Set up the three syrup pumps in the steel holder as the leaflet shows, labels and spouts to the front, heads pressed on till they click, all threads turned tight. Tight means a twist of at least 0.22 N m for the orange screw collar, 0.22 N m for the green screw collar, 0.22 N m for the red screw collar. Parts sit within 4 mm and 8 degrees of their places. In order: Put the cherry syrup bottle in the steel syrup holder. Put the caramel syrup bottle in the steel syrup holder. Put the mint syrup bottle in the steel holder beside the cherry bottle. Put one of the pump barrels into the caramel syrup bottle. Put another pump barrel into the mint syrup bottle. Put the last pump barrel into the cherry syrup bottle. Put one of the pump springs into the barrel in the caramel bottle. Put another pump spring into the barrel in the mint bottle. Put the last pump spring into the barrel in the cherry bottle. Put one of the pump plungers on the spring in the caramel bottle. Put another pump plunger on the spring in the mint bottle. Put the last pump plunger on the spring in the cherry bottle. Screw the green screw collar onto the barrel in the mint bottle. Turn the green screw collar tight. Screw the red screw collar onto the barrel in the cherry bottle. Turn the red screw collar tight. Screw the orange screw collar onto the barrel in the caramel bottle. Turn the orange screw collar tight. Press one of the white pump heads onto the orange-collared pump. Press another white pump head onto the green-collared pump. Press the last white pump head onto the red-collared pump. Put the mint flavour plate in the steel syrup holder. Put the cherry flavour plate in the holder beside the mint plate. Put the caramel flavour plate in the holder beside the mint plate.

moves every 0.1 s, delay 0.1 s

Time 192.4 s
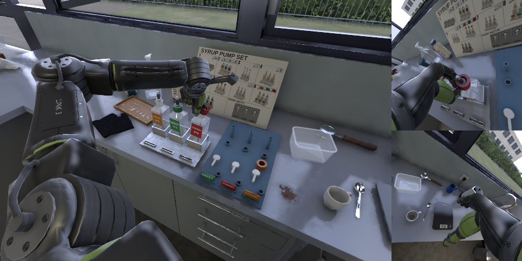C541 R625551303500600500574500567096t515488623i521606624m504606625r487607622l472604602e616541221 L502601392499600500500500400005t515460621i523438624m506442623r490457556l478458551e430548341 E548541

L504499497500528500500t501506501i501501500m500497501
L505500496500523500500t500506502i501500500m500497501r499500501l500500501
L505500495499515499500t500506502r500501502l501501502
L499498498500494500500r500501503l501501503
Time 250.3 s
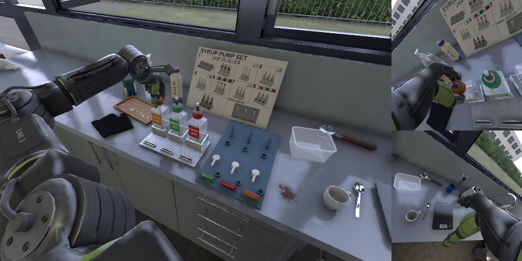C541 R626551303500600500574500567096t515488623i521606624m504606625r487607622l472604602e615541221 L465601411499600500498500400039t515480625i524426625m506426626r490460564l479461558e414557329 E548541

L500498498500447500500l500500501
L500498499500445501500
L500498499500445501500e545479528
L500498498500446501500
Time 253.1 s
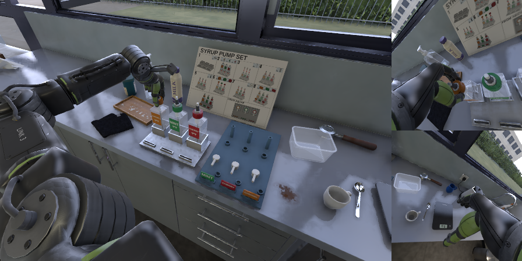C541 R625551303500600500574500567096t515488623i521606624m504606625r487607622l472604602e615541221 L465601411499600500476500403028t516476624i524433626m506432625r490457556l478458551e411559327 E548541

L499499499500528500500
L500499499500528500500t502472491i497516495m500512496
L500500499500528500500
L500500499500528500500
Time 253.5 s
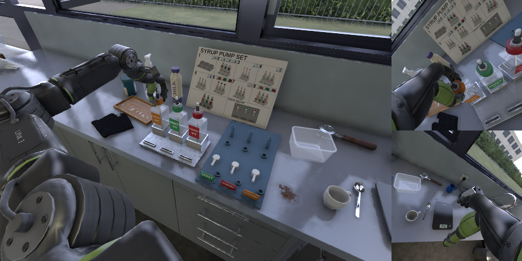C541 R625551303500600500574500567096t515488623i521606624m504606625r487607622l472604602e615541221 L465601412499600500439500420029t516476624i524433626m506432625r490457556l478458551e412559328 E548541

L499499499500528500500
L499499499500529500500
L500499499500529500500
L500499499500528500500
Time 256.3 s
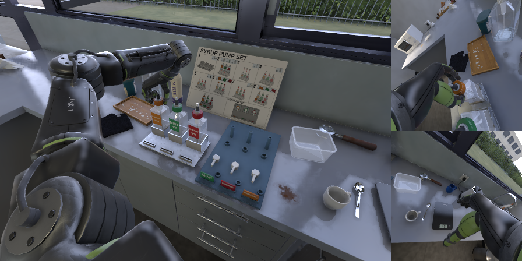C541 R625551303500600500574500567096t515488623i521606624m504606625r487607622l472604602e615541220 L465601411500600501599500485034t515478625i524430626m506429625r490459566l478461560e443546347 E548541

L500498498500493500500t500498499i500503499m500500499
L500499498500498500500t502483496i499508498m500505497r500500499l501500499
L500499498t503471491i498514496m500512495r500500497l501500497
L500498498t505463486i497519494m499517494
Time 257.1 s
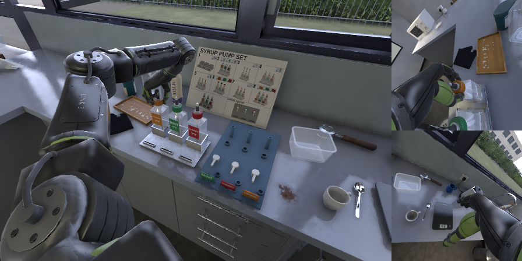C541 R625551303500600500574500567096t515488623i521606624m504606625r487607622l472604602e615541220 L465601411499600500599501487028t515475624i524432626m506432625r490459561l479460555e441546346 E548541

L498499499500548500500t503468488i497518494m500515494l500500498
L499499499500554500500t502470490i498517495m500513495r500499497l500500498
L499499499500555500500t501472490i498516495l500499498
L500499499500556500500t501473491m500511496r500499498
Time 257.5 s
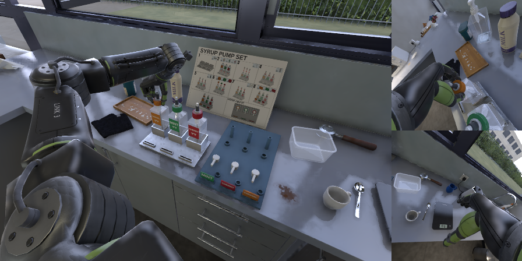C541 R625551303500600500574500567096t515488623i521606624m504606625r487607622l472604602e615541221 L464601411499600500568500426028t517476624i524432626m506432625r490459558l479460553e423552337 E548541

L500499499500555500500t501474492i497515496r499499498l500499499
L500499499500553499500l500499499e475518477
L499499499500550499500t500474492r499499499
L499499499500547499500r500499499
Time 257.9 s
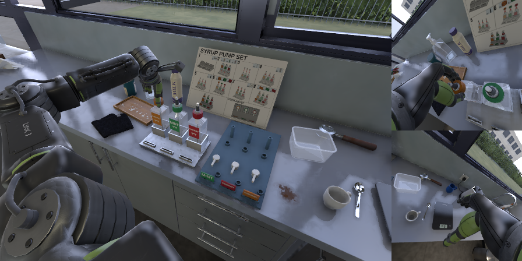C541 R625550303500600500574500567096t515488623i521606624m504606625r487607622l472604602e615541221 L465601411499600500495500400029t517476624i524432626m506432625r490458556l478459551e412558328 E548541

L499499500500545499500e498504497
L500499500500543499500
L500499499500543499500t500473491
L500499499500543500500
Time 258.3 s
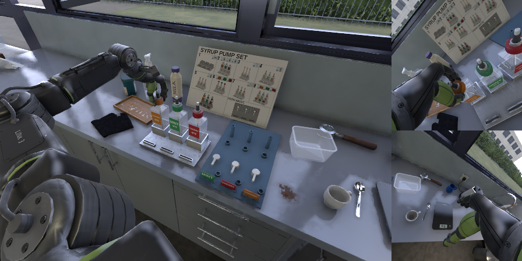C541 R625550303500600500574500567096t515488623i521606624m504606625r487607622l472604602e615541221 L465600412499600500434499425029t516476624i524432626m506432625r490457556l478459551e413558329 E548541

L500499499500543500500
L500498499500544500500t501472491i498516495m500512496e535477527
L500497499500536500500t500485496i499508498m500506498
L500497500501518499500t500501500i499500500m500501500
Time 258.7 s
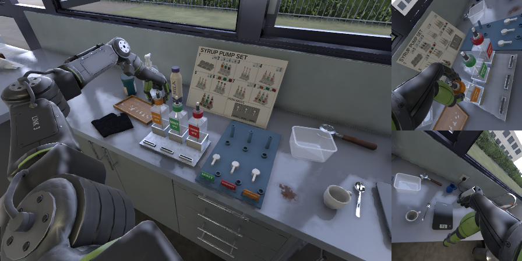C541 R626551303500600500574500567096t515488623i521606624m504606625r487607622l472604602e615541221 L465601412499600500402499478029t516476624i524432626m506432625r490457556l478459551e425551338 E548541

L500499498500502500500t500502500i500498500m500498500
L499498497500493500500t500504500i500496500m500496500
L499499497500482500500t500504500i500493500m500494500r500501502l500501501
L499499498500468501500t499503500i500495500m500495500r500503503l500502505
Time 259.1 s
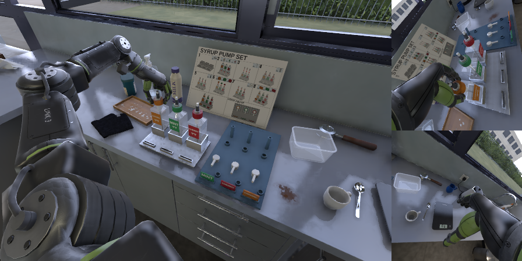C541 R625551303500600500574500567096t515488623i521606624m504606625r487607622l472604602e615541220 L464601412499600500402499479036t516479624i524429626m506429625r490457556l478459551e422553336 E548541

L500499498500458501500t499501500i500498500m500498500r500502506l500501504
L501498498501456500500t499499500r500501504l500501503
L501497498501456499500i500501499m500501500l501501504e486514485
L500497498501457499500r500500502l501501504
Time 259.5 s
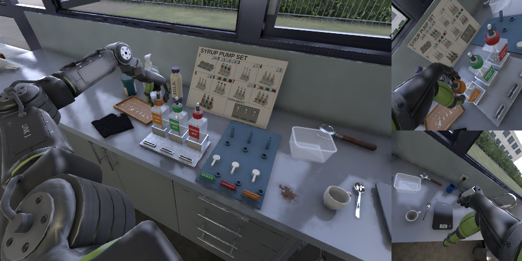C541 R626551303500600500574500567096t515488623i521606624m504606625r487607622l472604602e615541221 L465601412498600500431499428041t515481625i524425626m506426625r490460561l478460555e412559328 E548541

L500498499501457499500r500500502
L499499498500456500500r500500502
L500499498500453500500r500500502l500500501
L500498498500449500500r500500502
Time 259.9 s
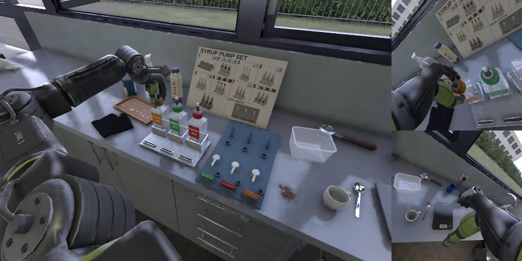C541 R626551303500600500574500567096t515488623i521606624m504606625r487607622l472604602e615541221 L464601411500600500488500401039t515481625i524426625m506426625r490460564l479461559e413558328 E548541

L500498499500447500500r500500502
L500498499500446501500
L500498498500446501500e542479528
L501498498500445501500
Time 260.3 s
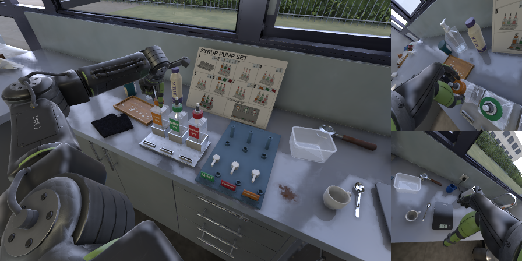C541 R625551303500600500574500567096t515488623i521606624m504606625r487607622l472604602e615541221 L465601411500600501561501421039t515481625i524426625m506426625r490460566l478461559e426551339 E548541

L500497498500445500500
L500498497499449500500t500495500i500505500m500506500e550488521
L501498497499464500500i500510500m500510500
L501497498500481500500t500495500m500505500
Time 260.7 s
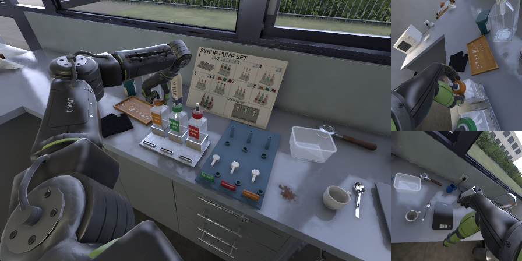C541 R625551303500600500574500567096t515488623i521606624m504606625r487607622l472604602e615541220 L465601411500600501599501485035t515478625i524428625m506429625r490460566l478461559e443546347 E548541

L499498498500493500500t500498499i500499500m500500499
Lt502483496i499502499m500505498r500500499l501499499
Lt504470491i498509497m500512495r500500497l501500497
Lt505464486i498517495m499518493l501500497
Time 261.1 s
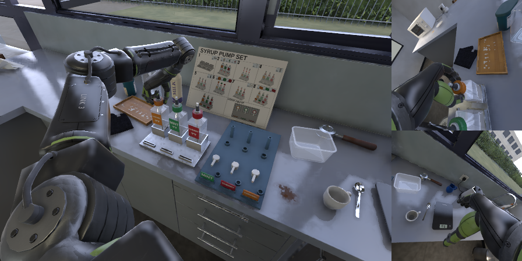C541 R625551303500600500574500567096t515488623i521606624m504606625r487607622l472604602e615541220 L465601411500600500600500495031t514476624i524430625m506430625r490460565l479461559e445546347 E548541

Lt505466487r500500497l501500497
Lt505466486i498519494m499519492r500500497l501500497
L500498498500501500500t505466487
L500498498500507500500r500500497l500500498
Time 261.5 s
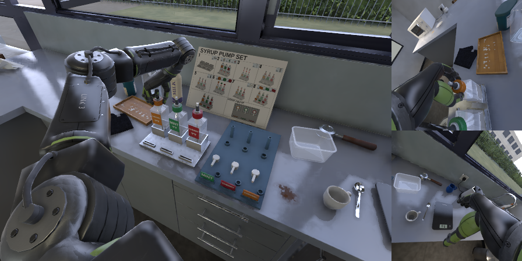C541 R625551303500600500574500567096t515488623i521606624m504606625r487607622l472604602e615541220 L465601411499600500600501494028t515474624i525430625m505431625r490460561l480461555e445546347 E548541

L499498498500517500500
L499499498500533500500t504468488i497518495m500517494r500499497l500499498
L499499499500547500500t503469488i497517495m500516494
L498499499500554500500t502470489i497516495m500515494
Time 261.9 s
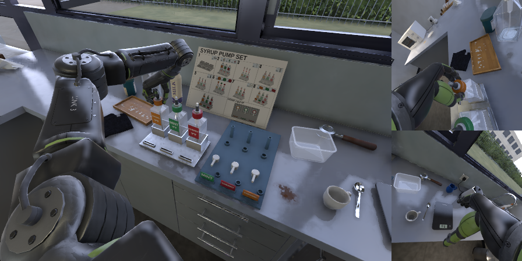C541 R625551303500600500574500567096t515488623i521606624m504606625r487607622l472604602e615541220 L464601411499600500591501459028t517475624i525431625m505432625r491460558l479460553e432548342 E548541

L499499499500555500500t501470489r499499499l500499499
L500499499500555500500t500471490i498516496m500514495
L500500499500555500500
L500499499500552499500i498515496r500499499l500499499e476518477
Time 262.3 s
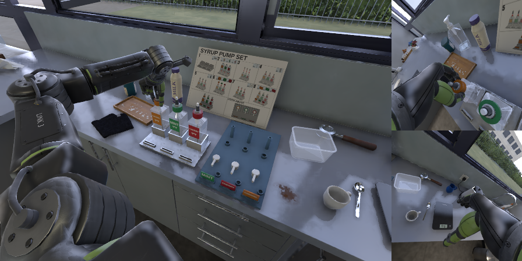C541 R625551303500600500574500567096t515488623i521606624m504606625r487607622l472604602e615541221 L465601411499600500532500405028t517475624i524430625m505432625r490459557l479459552e416556332 E548541

L500499499500550499500t500472491
L500499500500547499500t500473491m500514495r500499499
L500499500500545499500m500513495r500499499
L500499499500543499500
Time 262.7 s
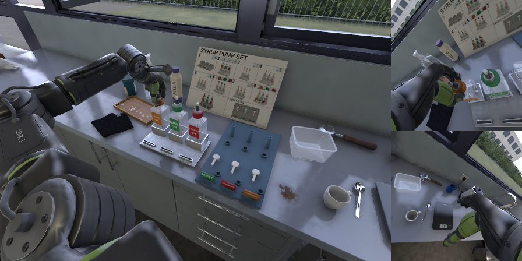C541 R625550303500600500574500567096t515488623i521606624m504606625r487607622l472604602e615541221 L465601412499600500461499408029t516475624i524431625m505432625r490458556l478458551e412559327 E548541

L500499499500543500500
L500499499500543500500t500471490m500514495
L500499499500544500500
L500498499500545500500e535479526
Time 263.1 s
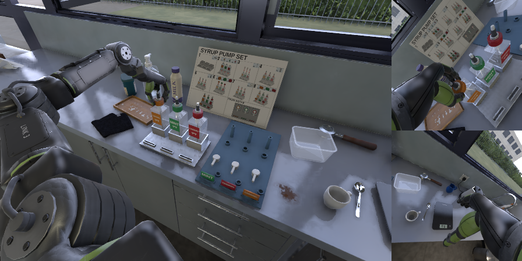C541 R626551303500600500574500567096t515488623i521606624m504606625r487607622l472604602e615541221 L465601412499600499414499448029t516475624i524431625m505432625r490457556l478458551e418555333 E548541

L500497499501536499500t500485496i499508498m501508497
L501497499501518499500t500501500i500501500m500501500
L500498497501503500500t499502500i500498500m500498500
L500498497501493500500t497504500i500496500m499495500
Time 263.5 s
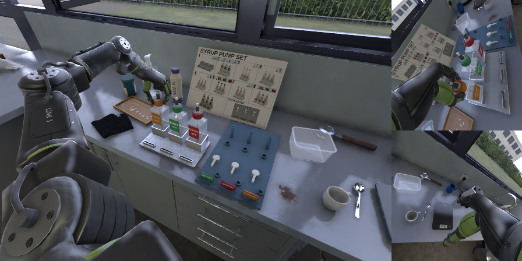C541 R625551303500600500574500567096t515488623i521606624m504606625r487607622l472604602e615541220 L465602412500600500401500487031t519477625i524430625m505432625r490457556l478458551e425551338 E548541

L499498497500488500500t497504500i500495500m500494500r500501502l500501501
L500498498499486501500i500496500r500502506l501503503
L500499498500486501500t499501500i500499500m501498500r500501505l501502505
L501499498501485500500i500501500r500501503
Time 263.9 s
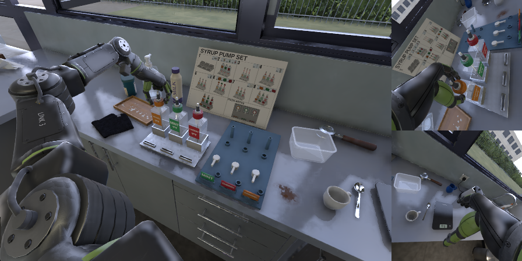C541 R625551303500600500574500567096t515488623i521606624m504606625r487607622l472604602e616541220 L465601412499600500405499469041t515481625i524425625m505426625r490459559l479460553e420554335 E548541

L500499498500485499500r500500502l500500502
L499498498500485500500r500500502l500500503
L499498498500485500500r500500502e493508492
L500499498500480500500r500500502l500500503
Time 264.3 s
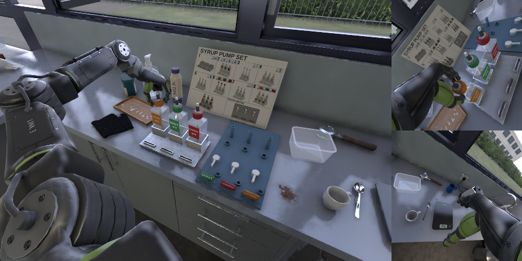C541 R625551303500600500574500567096t515488623i521606624m504606625r487607622l472604602e615541220 L465601412499600500414499449040t515481624i524426625m506426625r490459563l479461557e416557331 E548541

L500499498500469500500r500500502
L500498498501460500500r500500502e490510489
L500498498501457500500
L500498498501457500500r500501501
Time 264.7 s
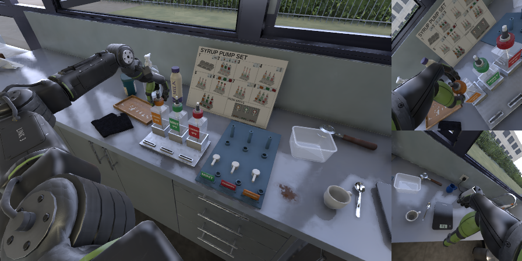C541 R625550303500600500574500567096t515488623i521606624m504606625r487607622l472604602e615541221 L464601411499600500448500415040t515481624i524426625m506426625r490459565l478461559e411560327 E548541

L500499498500455500500
L501498499500452500500r500500501
L500498499500449500500
L500498498500447500500
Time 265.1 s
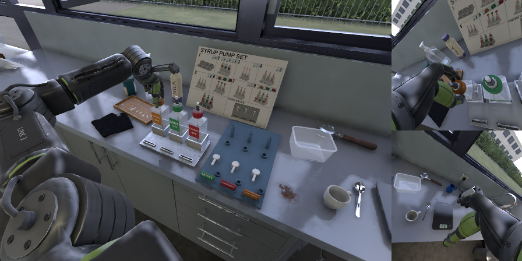C541 R626550303500600500574500567096t515488623i521606624m504606625r487607622l472604602e615541221 L465601411500600500513500401040t515481624i524426625m506426625r490460566l478461559e416556331 E548541

Re499500502 L500498498500446501500e536477527
L500498498500446501500
L500495499500445501500
L500499498499445500500
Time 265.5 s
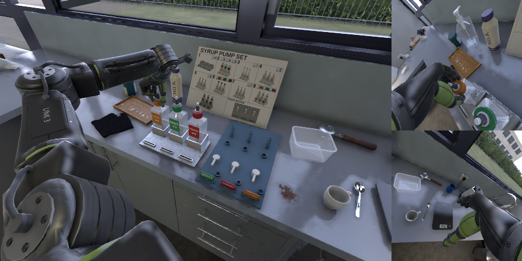C541 R625551303500600500574500567096t515488623i521606624m504606625r487607622l472604602e615541221 L464601411500600501580501439040t515481624i524426625m506426625r490460566l478461559e432548342 E548541

L501498498500452500500t500490500i500510500m500505500
L501498497500470501500
L500498497500486500500t500495500i500506500m500505500
Lt501496499i499504499m500502499
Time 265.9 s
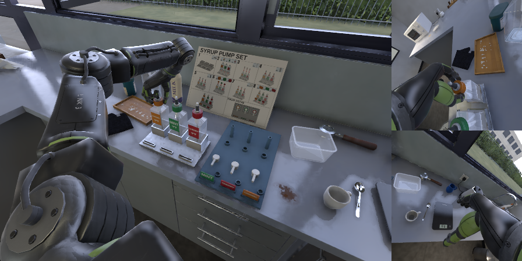C541 R625551303500600500574500567096t515488623i521606624m504606625r487607622l472604602e615541220 L465601411499600501600501493031t514477625i524431626m506429626r490460566l478461559e444546347 E548541

Lt502481495i498510497m500508497r500500498l501500499
Lt504468489i498516495m500513495r500500497l501500497
Lt504463486i497519494m500516494
Lr500500497
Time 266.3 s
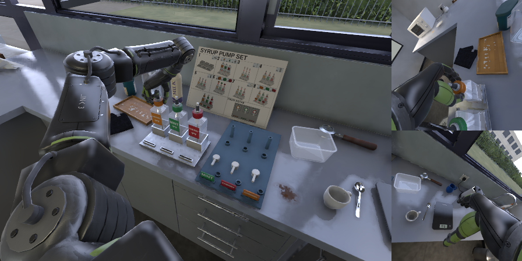C541 R625550303500600500574500567096t515488623i521606624m504606625r487607622l472604602e615541221 L465601411500600501600500495029t514475624i525432626m506431625r490460564l479461557e445546347 E548541

Li497519494m499516494r500500497l500500498
L500498498t505466487l500500498
L500498498500502500500t505468489i498518495m499514495r500500497l500499498
L500498498500510500500t504474492i497515496m500511496l500499498e495497499
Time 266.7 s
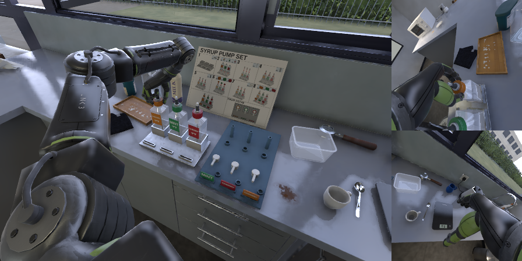C541 R625551303500600500574500567096t515488623i521606624m504606625r487607622l472604602e615541221 L465601411499600501600501494028t514475624i525432626m506431625r490460561l479461555e444546347 E548541

L499498499500522500500t503480494i498512497m500509497r500500497l500499498
L499498499500538500500t502481495i498511497m500508498l500499498
L498499498500550500500i498512497r500499498l500499498
L499499498500555500500t497477493i498514496m500508497
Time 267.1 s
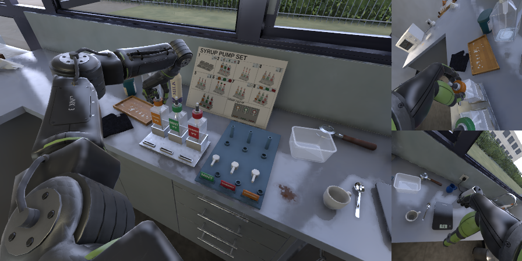C541 R625551303500600500574500567096t515488623i521606624m504606625r487607622l472604602e615541221 L464601411499600500589501454029t520475625i524431626m505433625r491460558l478459552e431548342 E548541

L500499499500551500500t493472491i498516495m501508497
L500499499500491500500t489471490i499517495r499499499
Lt487473490m501509497
Lt488473490m501510496r499499499
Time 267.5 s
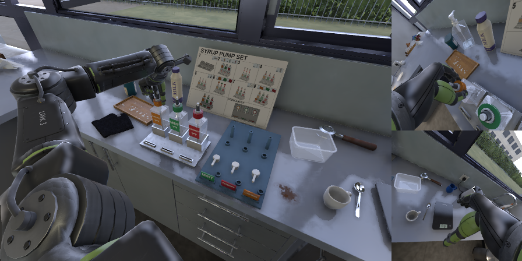C541 R625550303500600500574500567096t515488623i521606624m504606625r487607622l472604602e616541221 L465601411500600500575500434027t521473624i524432626m506431625r490459557l478459551e429550341 E548541

Lm500513495r500498499
hold
hold
hold
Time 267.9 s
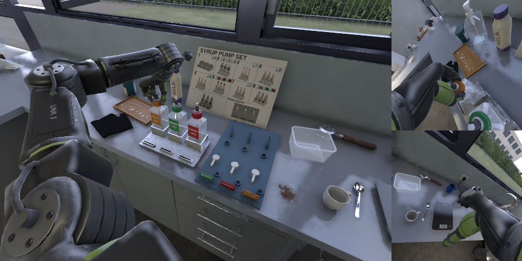C541 R625551303500600500574500567096t515488623i521606624m504606625r487607622l472604602e615541221 L464601411500600500577500436027t519474624i524433626m505431625r490457556l478459551e428550340 E548541

hold
L500499498500505500500t493469488i498516495m501515495
L500499498500508500500t493467486i497517494m501516494
L499499498500507500500t493466486
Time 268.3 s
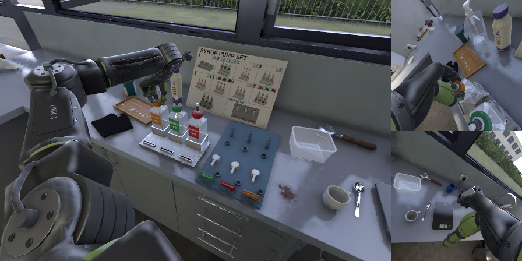C541 R625551303500600500574500567096t515488623i521606624m504606625r487607622l472604602e615541221 L464601411500600500575500433027t519474624i525433626m506431625r490457556l478459551e427550339 E548541

Lt492466486
Lt491466486i498518494
Lt490467486
hold
Lt489468487i498517495m500515495
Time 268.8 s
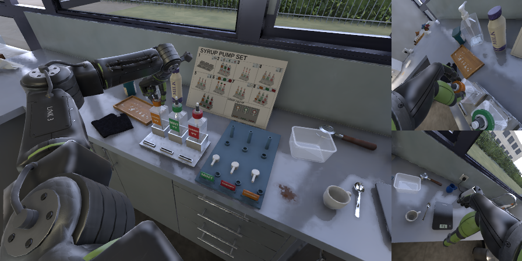C541 R625551303500600500574500567096t515488623i521606624m504606625r487607622l472604602e615541221 L464601411500600500572500431027t520474624i525433625m505431625r490457556l478459551e426550339 E548541

Lt496476492i498512496m500511496
Lt496492498i499504499m500504499
Lt500501500i500499500m500499500
Lt499503500i500497500m500497500
Lt499503500i500497500m500496500
hold
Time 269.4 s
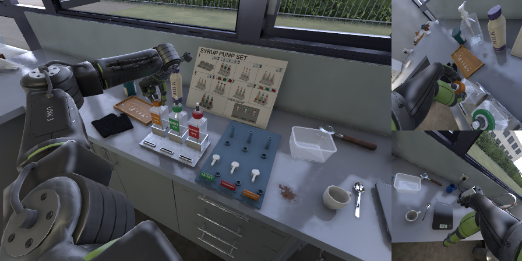C541 R625551303500600500574500567096t515488623i521606624m504606625r487607622l472604602e615541221 L464601411500600500572500430033t521477624i525430625m505428625r490457556l478459551e426551339 E548541

L500497499t498507500i500494500m500494500r500501501l500501501
L500488498t497505500m501497500r500500503l500501504
L501476498t496504500i499496500r500502506l500501503
L501464498t497501500r500501503l501501506
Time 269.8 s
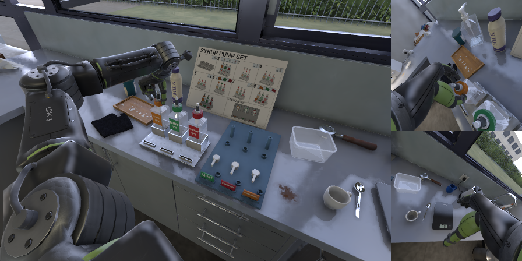C541 R625551303500600500574500567096t515488623i521606624m504606625r487607622l472604602e615541221 L464597411500600500571500430043t518482624i524424626m506424625r490458559l478460554e426550339 E548541

L500457498500502500500t498500500r500503504
L500456498500508500500r500502504l501501504
L500456499500514500500t499499500i500501500r500501505
L499456499500518500500t499494499i500503499m500502499r500499502
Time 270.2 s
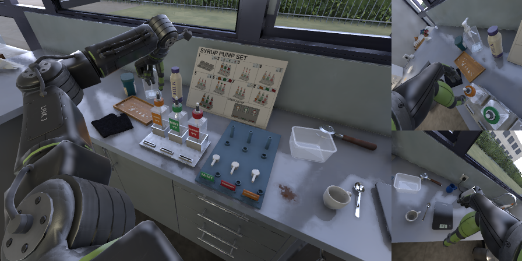C541 R625551303500600500574500567096t515488623i521606624m504606625r487607622l472604602e615541221 L464579411500600500563500422043t516482624i524424626m506424625r490461565l479461559e426548339 E548541

L500455498500519500500t499497500i500502500m500503500r500499502e499490498
L503454495500519500500t500493499i500503500m500503500r500499500
L508455492501518500500t500501501i500500501m500501501r500500501
L517465485500518500500t500501500
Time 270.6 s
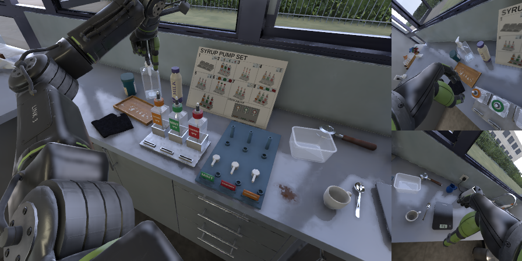C541 R625551303500600500574500567096t515488623i521606624m504606625r487607622l472604602e615541221 L466560410500600500539500408035t515477624i524427625m506427625r490460566l479461559e426544338 E548541

L526474479500519500500
L532488475500519500500t500501500
L534501473500518500500
L534511473500518500500i500500499
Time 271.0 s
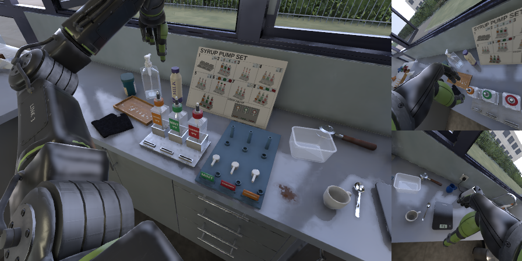C541 R625551303500600500574500567096t515488623i521606624m504606625r487607622l472604602e615541221 L479554400499600500512500401038t515479624i524426626m506426626r490460566l479461559e426543338 E548541

L533514473500519499500
L533515473500519499500
L533515473500518499500
L534516473499518500500
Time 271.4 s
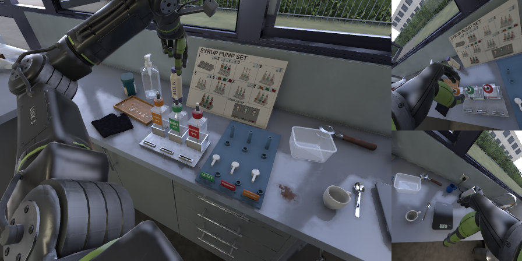C541 R625551303500600500574500567096t515488623i521606624m504606625r487607622l472604602e615541221 L493561389500600501485501401038t515480624i524426625m506426626r490460566l479461559e425546338 E548541

L534516473499519500500
L533517474500519499500
L531519475500518499500e502499501
L529523477500518500500e502497501
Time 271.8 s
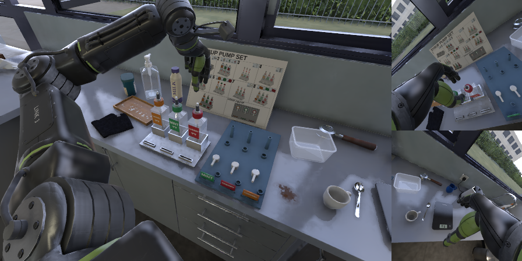C541 R625551303500600500574500567096t515488623i521606624m504606625r487607622l472604602e615541221 L507570379499600500458500409038t515480624i524426625m506426626r490460566l479461559e426546339 E548541

L526527478500519500500e501501501
L522533482500519499500
L517538486500518499500
L511541490500518499500
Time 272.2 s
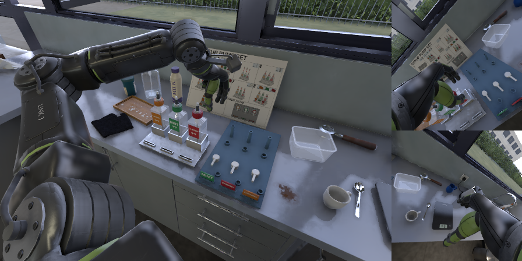C541 R625551303500600500574500567096t515488623i521606624m504606625r487607622l472604602e615541221 L517583371499600500434500424038t515480624i524426625m506426626r490460566l479461559e426547339 E548541

L507543494500519500500
L503543497500519500500
L500544499500518499500
L499545499500518499500
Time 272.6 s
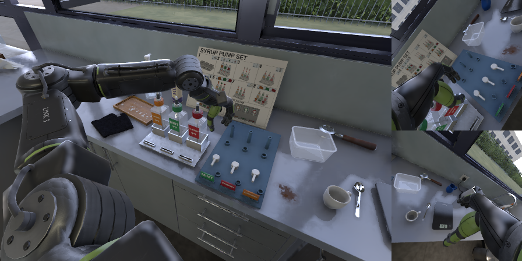C541 R625551303500600500574500567096t515488623i521606624m504606625r487607622l472604602e615541221 L520603370500600499416499446038t515480624i524426625m506426626r490460566l479461559e425551338 E548541

L499545499500518500500
L499543500500518500500
L500540500500517499500
L500532499501514499500
